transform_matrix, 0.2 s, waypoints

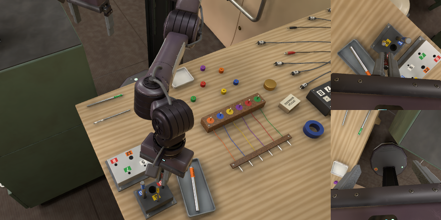R 376 7 214, 0 0 -100, 0 -100 0, 110. L 667 394 98, 21 0 -98, 0 -100 0, 7. Camera 916 528 784, -52 -26 -81, -46 89 1
right matrix: 1.000 0.000 -0.002 0.376 0.000 -1.000 -0.002 0.007 -0.002 0.002 -1.000 0.214; gripper: 0.110
left matrix: 0.977 -0.001 0.213 0.667 -0.001 -1.000 -0.002 0.394 0.213 0.001 -0.977 0.098; gripper: 0.007

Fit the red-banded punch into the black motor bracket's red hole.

right matrix: 1.000 -0.001 -0.001 0.376 -0.001 -1.000 -0.001 0.007 -0.001 0.001 -1.000 0.214
left matrix: 0.977 -0.002 0.212 0.667 -0.002 -1.000 0.000 0.394 0.212 -0.001 -0.977 0.097; gripper: 0.022
